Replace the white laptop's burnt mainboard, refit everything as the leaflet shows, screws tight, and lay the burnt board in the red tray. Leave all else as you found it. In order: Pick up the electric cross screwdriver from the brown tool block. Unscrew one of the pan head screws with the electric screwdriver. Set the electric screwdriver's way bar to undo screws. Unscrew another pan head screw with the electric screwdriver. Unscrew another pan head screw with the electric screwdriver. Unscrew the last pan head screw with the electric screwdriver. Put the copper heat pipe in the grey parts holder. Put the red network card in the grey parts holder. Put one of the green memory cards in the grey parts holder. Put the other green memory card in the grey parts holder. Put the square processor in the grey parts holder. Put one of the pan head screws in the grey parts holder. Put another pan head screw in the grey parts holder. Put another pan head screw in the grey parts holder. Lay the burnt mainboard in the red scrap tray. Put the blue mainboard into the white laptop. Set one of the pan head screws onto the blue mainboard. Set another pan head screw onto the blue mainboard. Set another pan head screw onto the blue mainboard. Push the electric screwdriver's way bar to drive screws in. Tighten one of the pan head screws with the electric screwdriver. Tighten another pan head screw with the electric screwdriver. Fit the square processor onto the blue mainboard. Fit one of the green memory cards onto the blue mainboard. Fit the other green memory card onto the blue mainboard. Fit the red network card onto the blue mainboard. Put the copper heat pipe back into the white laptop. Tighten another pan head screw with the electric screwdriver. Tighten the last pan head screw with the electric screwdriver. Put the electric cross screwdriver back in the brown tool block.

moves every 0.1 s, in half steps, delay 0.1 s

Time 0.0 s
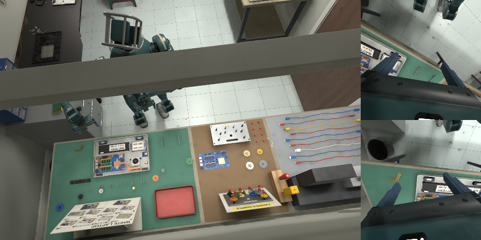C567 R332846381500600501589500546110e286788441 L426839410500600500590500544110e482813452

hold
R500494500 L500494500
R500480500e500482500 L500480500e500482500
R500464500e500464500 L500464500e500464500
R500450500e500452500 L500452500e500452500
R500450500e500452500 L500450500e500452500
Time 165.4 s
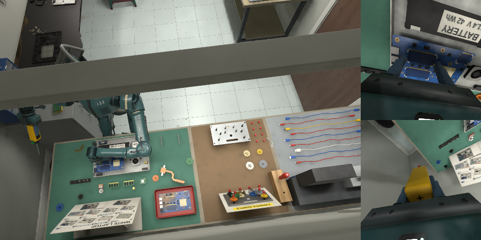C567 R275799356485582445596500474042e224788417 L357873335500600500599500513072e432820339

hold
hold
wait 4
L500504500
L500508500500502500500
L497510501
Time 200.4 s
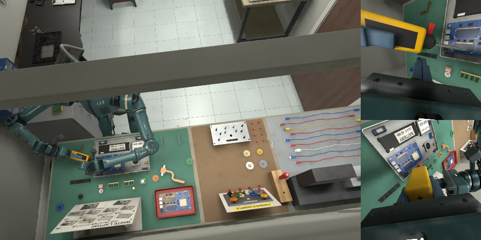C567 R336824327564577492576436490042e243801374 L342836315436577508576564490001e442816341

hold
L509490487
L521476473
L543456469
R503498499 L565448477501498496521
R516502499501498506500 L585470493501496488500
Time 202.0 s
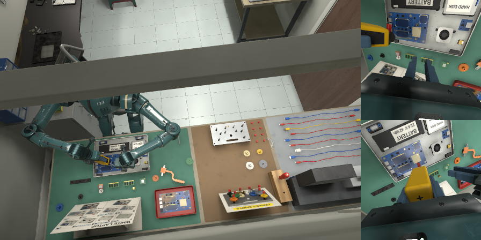C567 R370831324523597499597477499042e288786351 L401842319470595501595530502022e475807365

R576520492500494532500e640486512 L614536528499492473500
R554522496498496520500 L616536526501490474500
R528522498499496512500 L609532524501490474500
R508516498 L587526521500492478500
L562518516501496484500
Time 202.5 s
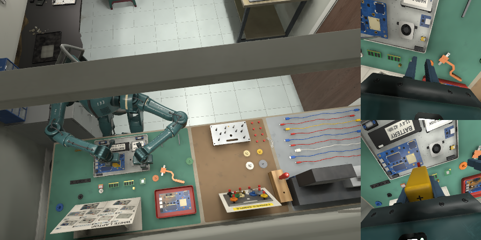C567 R387836323500600500600500505042e317784353 L430851326492600500599508511022e485805381

L536512508501498491500
L513504502
hold
hold
hold
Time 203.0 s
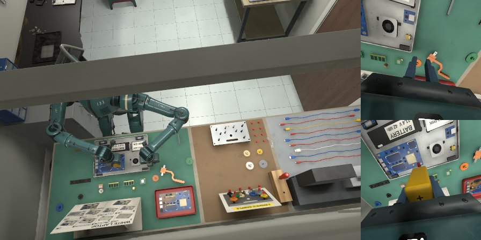C567 R387837323500600500600500505042e318784353 L439854328500600500599500512022e487804386

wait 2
R500502500
R502504501
R504508501
R506506502
hold
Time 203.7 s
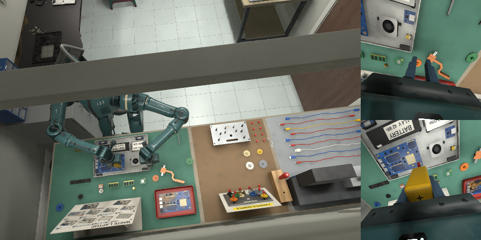C567 R387839323500600500600500505042e318785353 L439854328500600500599500512022e487804386

hold
R500498500
hold
R500500500
R499502502
R499506502
R500508500
R500510500
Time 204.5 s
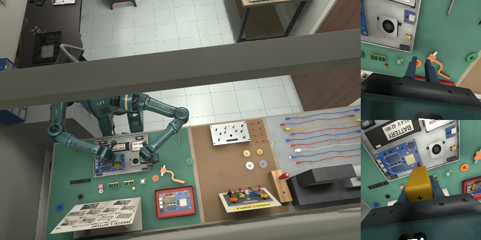C567 R387840323500600500600500505042e318786353 L439854328500600500599500512022e487804386

hold
hold
hold
hold
hold
